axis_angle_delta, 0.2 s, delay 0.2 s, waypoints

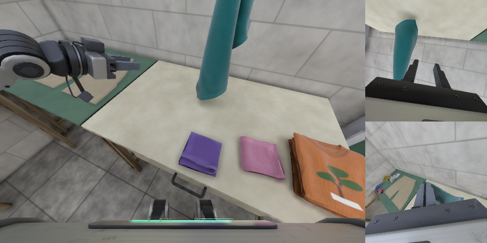R 585 -141 1346, 84 36 -41, 32 -93 -17, 3. L 481 158 1057, 69 -60 -39, 67 75 3, 39. Base. Head 0 52. Camera 115 0 1237, 62 0 -79, 0 -100 0

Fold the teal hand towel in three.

right position: 0.0 2.5 0.4; rotation: -0.80 -0.02 0.61 12.1; gripper: 0.2
left position: 2.0 -0.5 1.4; rotation: -0.75 -0.59 0.30 8.5
base: 0.0 0.0 0.0
head: -0.2 -0.1
